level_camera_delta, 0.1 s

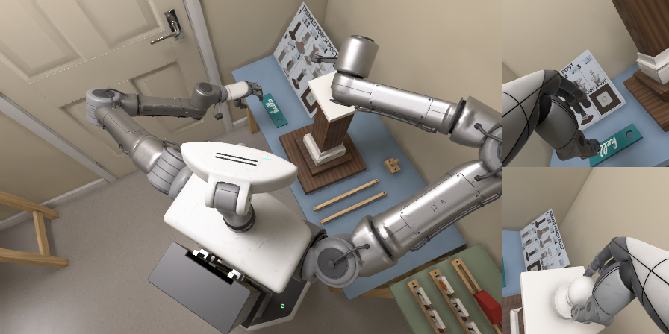R 208 785 577, 0 100 -1, 36 1 93, 30, tips 13 18 134, 16 81 136, 7 47 72, -11 45 63. L -81 1138 726, 34 93 15, -85 37 -38, 54, tips 13 -16 134, 25 -86 135, 6 -86 135, -11 -86 131. Base. Camera 1997, -7 93 36, 100 8 0

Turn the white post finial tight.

R502501498500451500502t500498500i500502500r500500500 L502499499500500500500t500500500i500500500m500501500r500500500 B500500500
